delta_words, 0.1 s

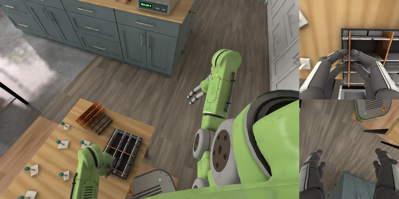R 276 620 398, 0 100 0, -99 0 -14, 126, tips 18 -74 147, 18 74 147, -18 74 147, -18 -74 147. L -206 791 103, 0 100 2, 36 -2 93, 2, tips 19 9 146, 18 -9 147, -18 -8 146, -18 9 146. Base. Camera 1593, 0 84 54, 100 0 0

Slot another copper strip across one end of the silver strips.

R right 0 L right 0 open 4t500502499i500498499m500498499r500502499 B500500500
